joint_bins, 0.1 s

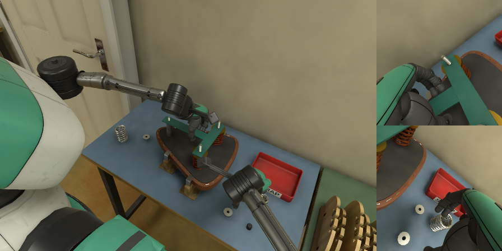R joints 111 87 -110 139 53 -65 62, 425 -267 915, 0 -1 -100, 100 -4 0, 60, tips 15 9 124, 24 84 125, 7 84 125, -10 40 66, -21 39 59. L joints 99 16 -89 97 54 -85 81, 529 -58 959, 0 0 -100, -100 0 0, 38, tips 15 -20 124, 24 -73 125, 7 -73 125, -10 -40 66, -21 -40 59. Torso joints 226. Base. Camera 37 -315 1514, 63 37 -69, 53 -85 2

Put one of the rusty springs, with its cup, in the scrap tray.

128 128 128 128 128 128 128 160 128 128 128 128 128 128 128 128 128 128 128 128 128 128 128 128 128 128 128 128 128 128 69 128 133 128 128 121 128 128 121 128 128 128 128 128 128 128 128 128 128 128
